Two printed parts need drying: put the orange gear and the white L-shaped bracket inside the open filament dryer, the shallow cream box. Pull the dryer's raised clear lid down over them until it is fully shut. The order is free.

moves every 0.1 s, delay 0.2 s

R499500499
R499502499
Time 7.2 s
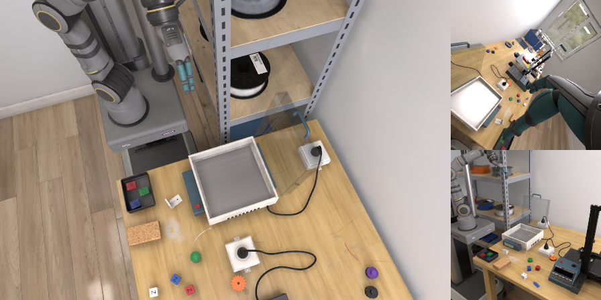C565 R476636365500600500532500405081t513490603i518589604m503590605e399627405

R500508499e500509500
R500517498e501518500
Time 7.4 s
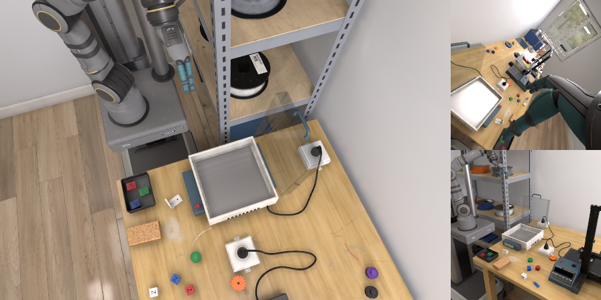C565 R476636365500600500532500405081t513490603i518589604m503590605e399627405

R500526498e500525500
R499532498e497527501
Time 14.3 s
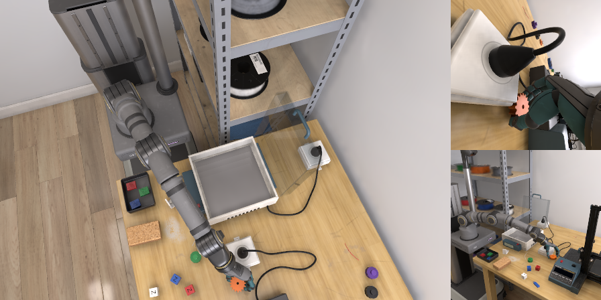C565 R509756256491591459595496469045t513508605i517565606m503566605e444698344

R480441523500483500500e472446510
R478449535500482500500e467442517
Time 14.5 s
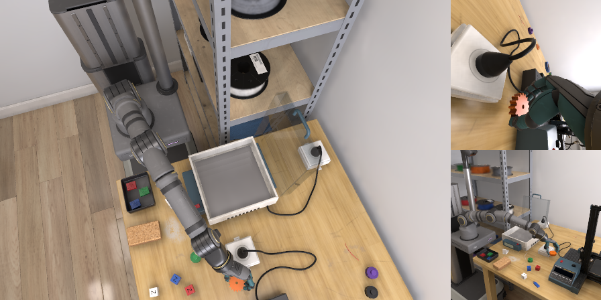C565 R507746257494591459597496476045t513508605i517565606m503566605e440690345

R478461547501481500500e464443524
R479473557501481500500
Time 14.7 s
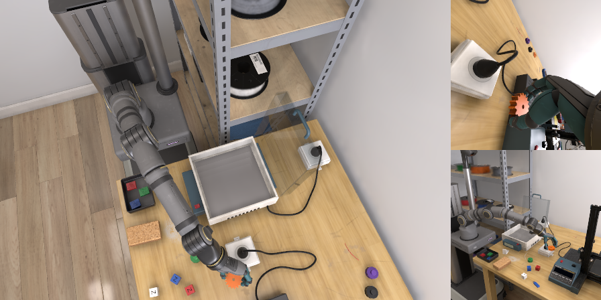C565 R504736261498591458599496486045t513508605i517565606m503566605e435680347

R482485563501482500500
R485495566501482500500
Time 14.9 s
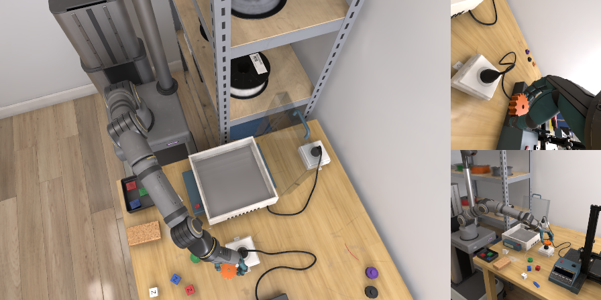C565 R500730269503591458600496497045t513508605i517565606m503566605e428671352

R488504567501482500500
R491510567501481500500
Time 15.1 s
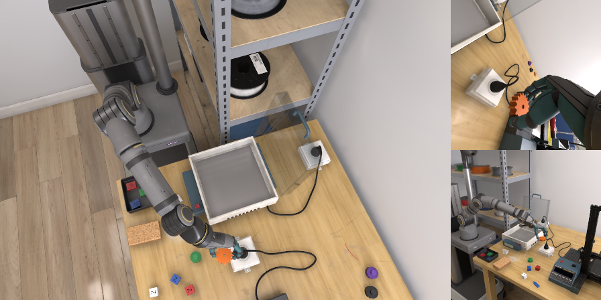C565 R497727280508591459600495508045t513508605i517565606m503566605e422664357

R495516566501481500500
R497522564501482500500
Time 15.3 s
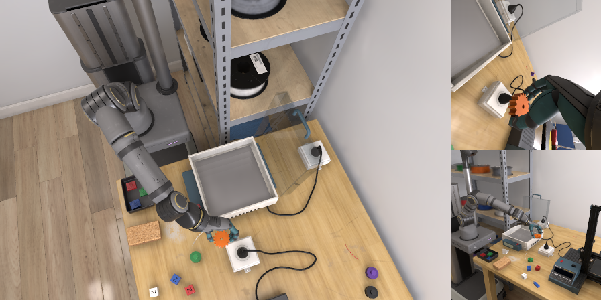C565 R496728292512591460598495519045t513508605i517565606m503566605e418659362

R499528560501482500500
R501535556501482501500
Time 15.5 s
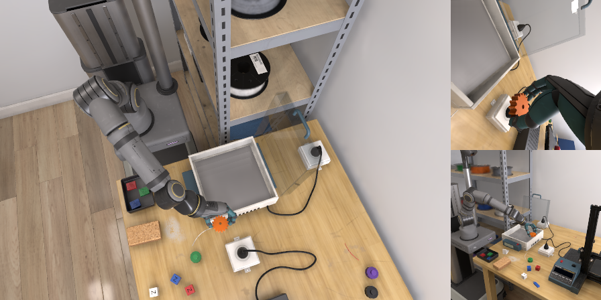C565 R495730303517591461595495530045t513508605i517565606m503566605e415657365

R502539547501483500500
R502542535501485500500
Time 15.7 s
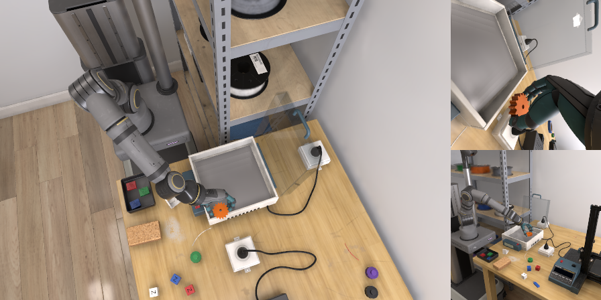C565 R495735313521591463592495540045t513508605i517565606m503566605e413656366

R502538522500488500500
R501531512
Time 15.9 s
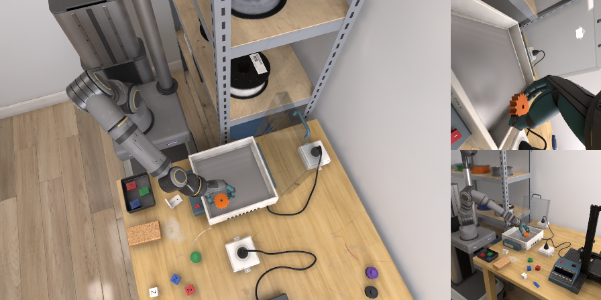C565 R496743322524591466587495549045t513508605i517565606m503566605e412658363

R501522505
R500513502
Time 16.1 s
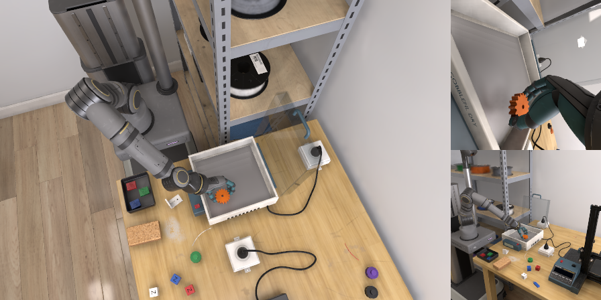C565 R497749325526591467584496555045t513508605i517565606m503566605e412661359

R499506500t500508500i500495500m500498500
R499501500t500501500i500499500m500499500
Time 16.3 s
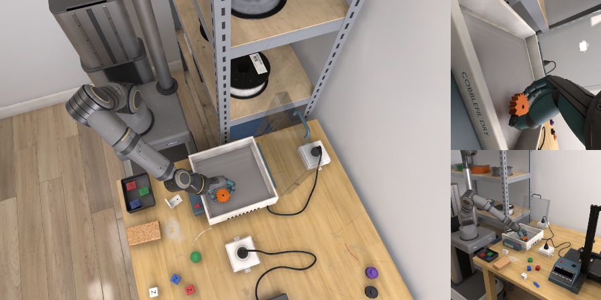C565 R497753326527591468583496556045t513508605i517565606m503566605e412663357

R499498499t500499500i500501500m500501500
Rt500498500i500502500m500502500
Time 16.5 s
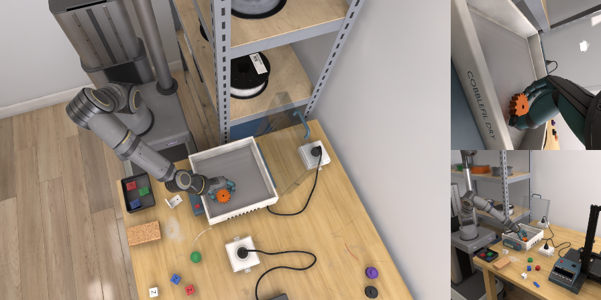C565 R497754326527591468583496556046t513507605i518566606m503566605e412663357

Rt500498500i500502500m500503500
Rt500498500i500503500m500503500
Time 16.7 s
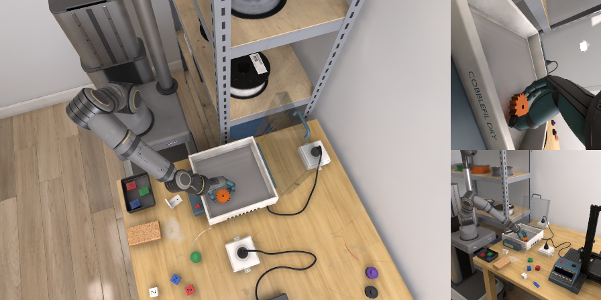C565 R497754326526591468583496556048t513506605i518567606m503567605e412663357

Rt500494500i500510500m500509500
Rt500496500i500509500
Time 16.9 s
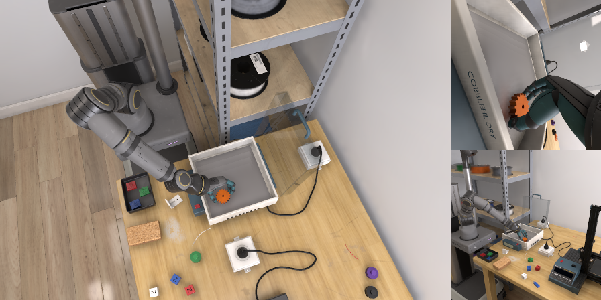C565 R497753326526591468583496556051t513505605i518568606m503568605e412663357

R500498500t500499500
R499489500
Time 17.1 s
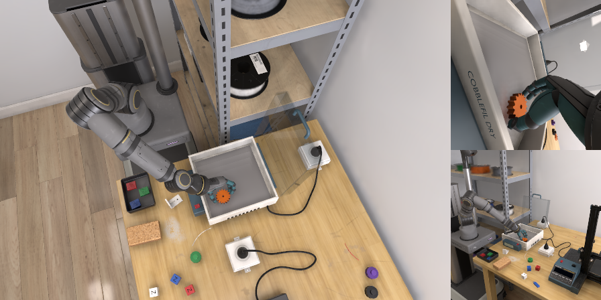C565 R497753326526591468583496556058t512502605i518573606m503573606e412663357

R497478500501499500500m500498500e502487517
R490464498503499502500t500506500i500494500m500492500
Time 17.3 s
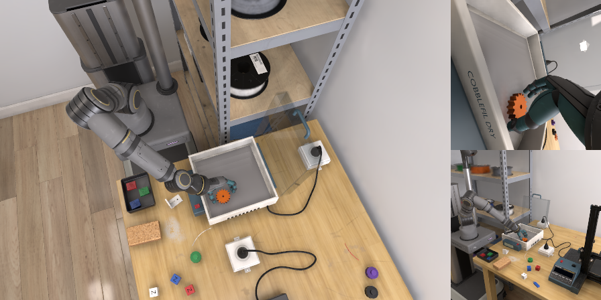C565 R497753326526591468583496556063t512501605i518576606m503576605e412662357

R481456496506499504500t500511500i500490500m500488500
R468457494508500507500t500511500m500488500
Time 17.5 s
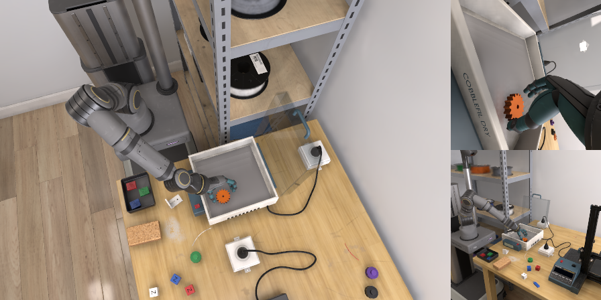C565 R496749326526591468583496556061t512502605i518577606m503575605e412659362

R457465494510500508500t500510500i500491500m500488500
R448478492510499509500t500510500i500489500m500489500
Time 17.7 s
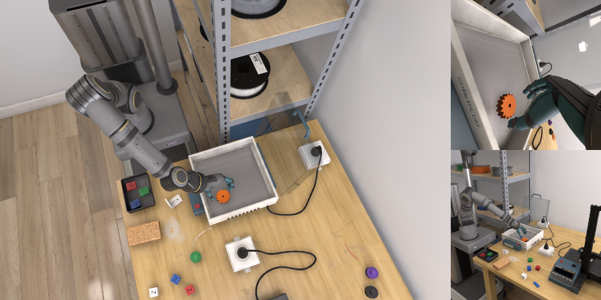C565 R493741326524593472582496557048t513509605i518570606m503568606e412655368

R443490491511499509500t500510500i500488500m500494500
R441501491511499510500t500506500i500493500m500496500
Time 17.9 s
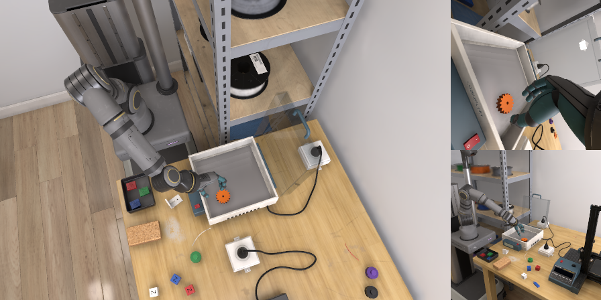C565 R485735325520595477583496556036t513514605i518565606m503561606e411653372

R441508491511499510500t500504500i500496500
R442515492511499509500t500502499i500497499m500498499
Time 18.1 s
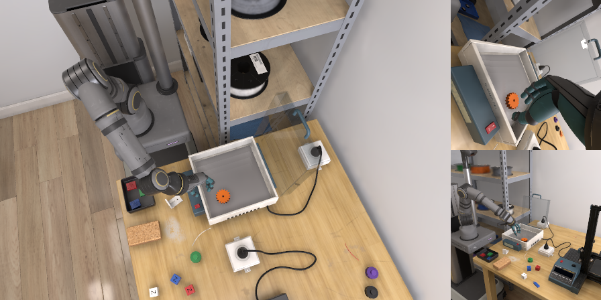C565 R475734323515597483582497557024t513520605i518558606m503556606e410653372

R445520492510499509500t501507498i500494498m500497499
R454523493509500508500t500502500i500499500m501500500
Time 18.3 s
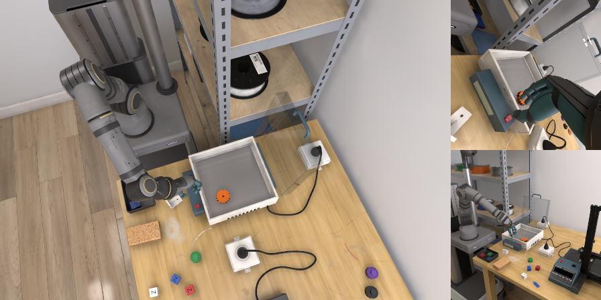C565 R465736322509599489582498557021t513522605i518556606m503555606e408654371

R466522495507500507500i500501500m500501500
R480516497505500505500
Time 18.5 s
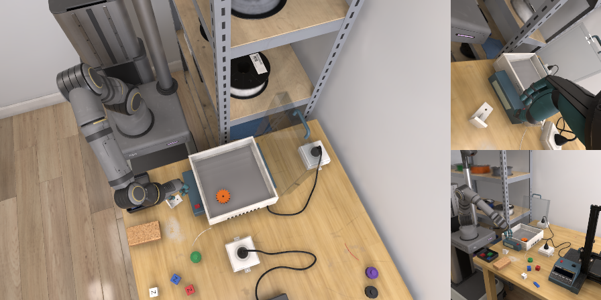C565 R455739321504600495582499557016t513525604i518552605m503554605e406655368

R490508498
hold
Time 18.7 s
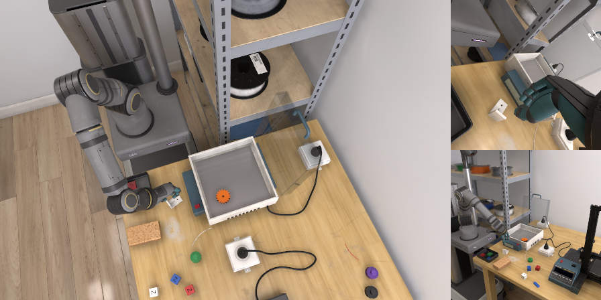C565 R449743320501600500582500557017t513524605i518554605m503555605e405657365

R499500500500500500500
hold
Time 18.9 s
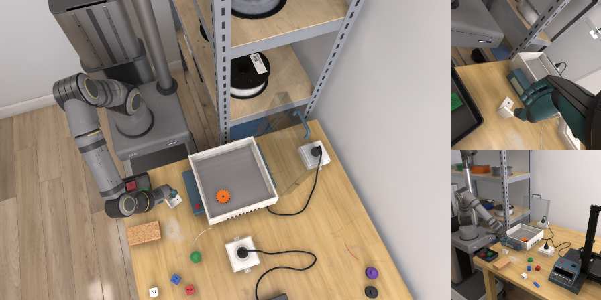C565 R448744320499600501582500557018t513524605i518554605m503555605e405657365

hold
R500508499500499500500
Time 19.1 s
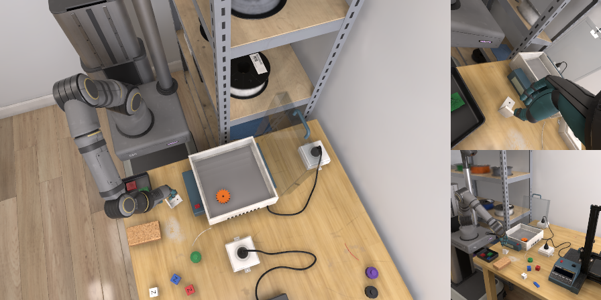C565 R448744320499600501582500557018t513524605i518554605m503555605e404657365

R500516499500497500500
R500524499500497500500
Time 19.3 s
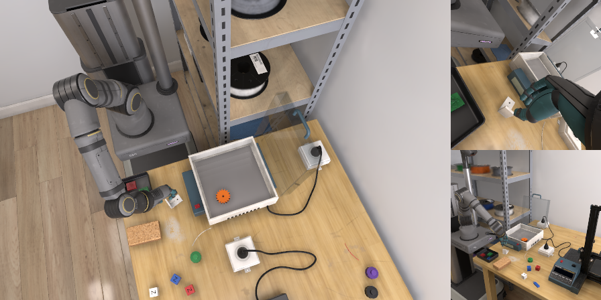C565 R448744320499600501582500557018t513524605i518554605m503555605e404657364

R500526499500497500500
R500523500
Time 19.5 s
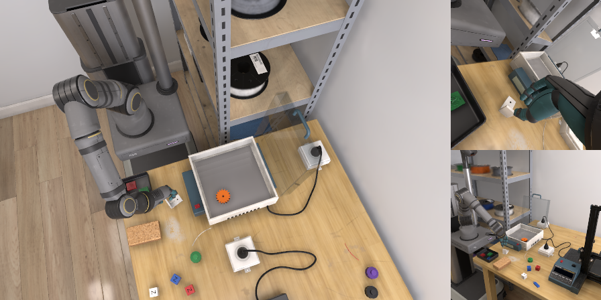C565 R448748320499600501581500559018t513524605i518554605m503555605e404659362

R499519500t500504500i500498500m500498500
R499512500t500506500i500496500m500496500
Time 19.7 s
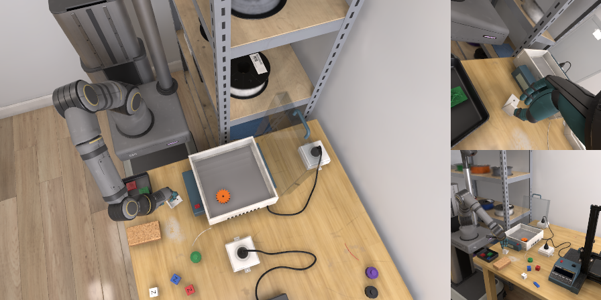C565 R448752320499600501580500560018t513524605i518554605m503555605e404661360

R499507499m500496500
Rt500506500i500496500m500495500
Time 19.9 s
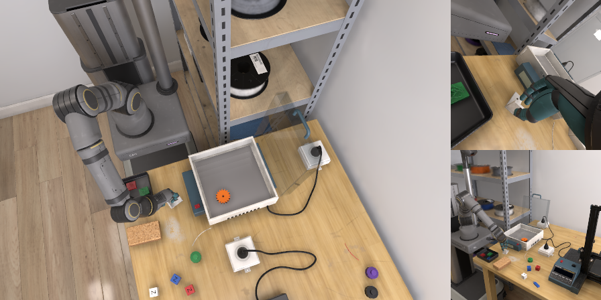C565 R448755320499600501580500560016t513525605i518554605m503554605e403662358

Rt500505500i500496500m500495500
R500500500t500505500i500496500m500495500
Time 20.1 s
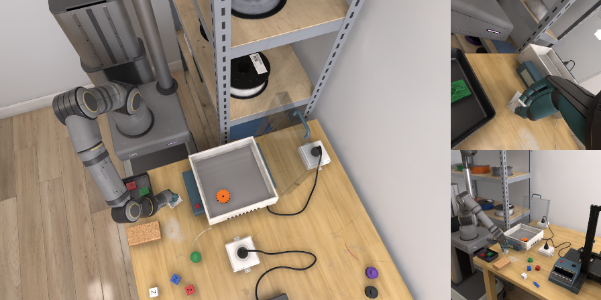C565 R448757320499600501580500560010t513529605i518551605m503552605e403662358

Rt500505500i500495500m500495500
Rt500501499i500495500m500499500
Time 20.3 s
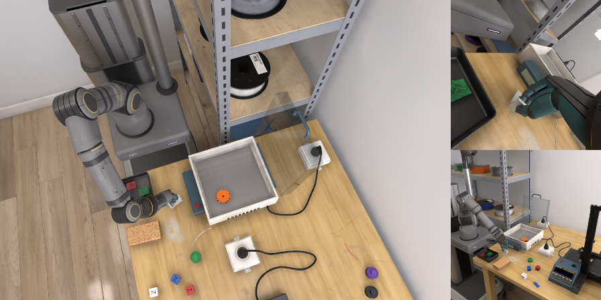C565 R448757320499600501580500560004t513532605i518549605m503549605e403663358

Rt500506498i500498499m500499499
Rt501512495i500495497m501498498
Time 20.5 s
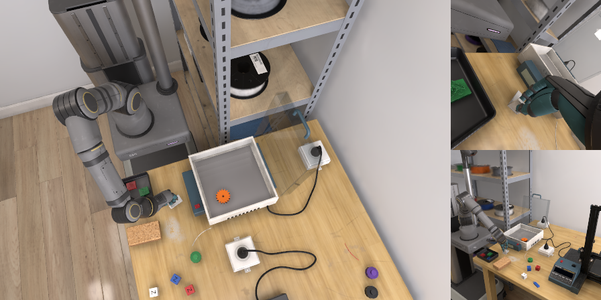C565 R448757320499600501580500560002t513532605i518547606m503547606e403662358

Rt501516494i499493497m501496498
R500494500i499492497
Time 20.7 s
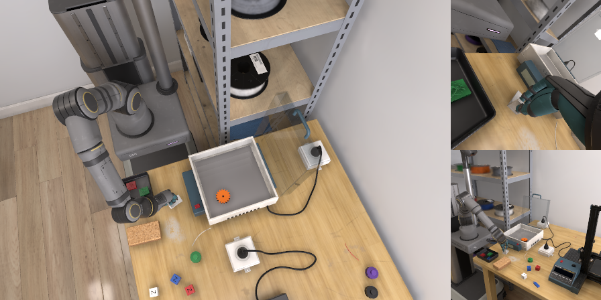C565 R448757320499600501580500560002t513532605i518547606m503547605e403662358

R500483500t501513495
R501469501m500495498
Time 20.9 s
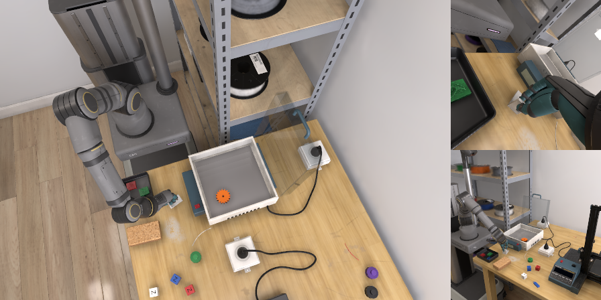C565 R448757320499600501580500560000t513534604i518547605m504547605e403662358

R503455501500501500500
R507445503
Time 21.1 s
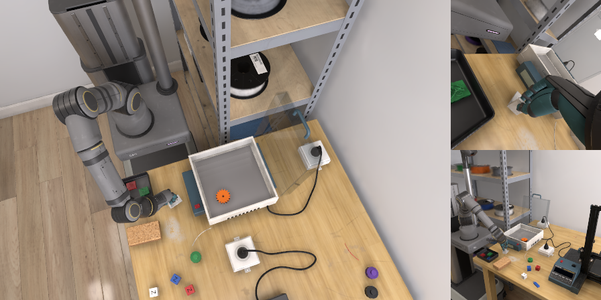C565 R448755320499600501580500560000t513534604i517547605m504548605e404662359

R511440505500501500500
R519442509500501500500
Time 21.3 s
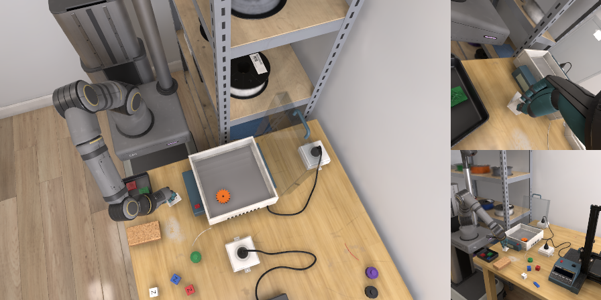C565 R448745320499600501580500560000t513534604i517547605m504547605e405657365

R528449515
R539464520
